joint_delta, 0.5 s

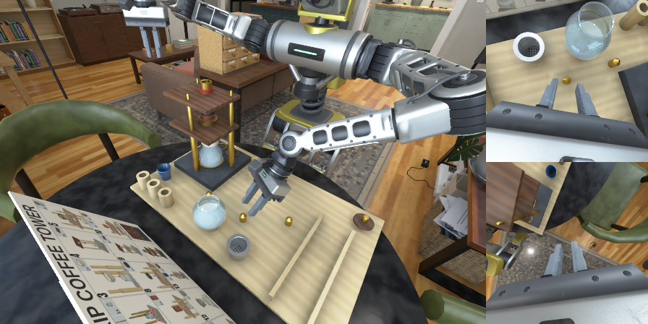R joints 127 69 -101 99 -73 112 -9, 386 -369 1104, 0 0 -100, 66 -75 0, 17. L joints 98 34 -126 112 -129 42 70, 469 92 820, 43 -24 -87, -49 -87 0, 35. Torso joints 376. Base. Camera 792 312 1296, -61 -47 -64, -64 77 4

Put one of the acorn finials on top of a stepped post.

L449470496445455480524500 B500500500
